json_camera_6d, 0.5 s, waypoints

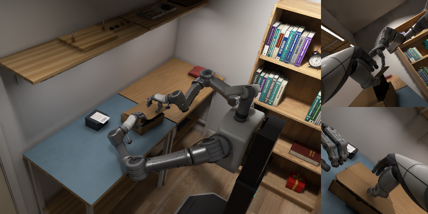R -53 7 1968, -36 63 69, -76 -63 18, 49, tips 13 18 134, 25 83 135, 6 84 135, -11 84 131. L -114 90 1886, 56 1 83, -32 92 21, 27, tips 15 -28 134, 25 -71 136, 7 -71 135, -11 -71 131. Base. Camera 2161, 10 -79 -60
{"right": {"position": [-0.053, 0.007, 1.968], "rotation": [-0.548, 0.458, -0.700, -0.756, -0.630, 0.180], "gripper": 0.049, "thumb": [0.013, 0.018, 0.134], "index": [0.025, 0.083, 0.135], "middle": [0.006, 0.084, 0.135], "ring": [-0.011, 0.084, 0.131]}, "left": {"position": [-0.114, 0.090, 1.886], "rotation": [0.763, 0.380, -0.522, -0.320, 0.925, 0.206], "gripper": 0.027, "thumb": [0.015, -0.028, 0.134], "index": [0.025, -0.071, 0.136], "middle": [0.007, -0.071, 0.135], "ring": [-0.011, -0.071, 0.131]}, "base": [0.000, 0.000, 0.000]}

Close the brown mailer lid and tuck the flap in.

{"right": {"position": [-0.052, 0.008, 1.968], "rotation": [-0.549, 0.458, -0.699, -0.759, -0.624, 0.187], "gripper": 0.050, "thumb": [0.013, 0.017, 0.134], "index": [0.025, 0.083, 0.135], "middle": [0.006, 0.084, 0.135], "ring": [-0.011, 0.084, 0.131]}, "left": {"position": [-0.110, 0.087, 1.890], "rotation": [0.759, 0.388, -0.524, -0.326, 0.922, 0.210], "gripper": 0.024, "thumb": [0.015, -0.030, 0.134], "index": [0.025, -0.070, 0.136], "middle": [0.007, -0.071, 0.136], "ring": [-0.011, -0.071, 0.131]}, "base": [0.000, 0.000, 0.000]}
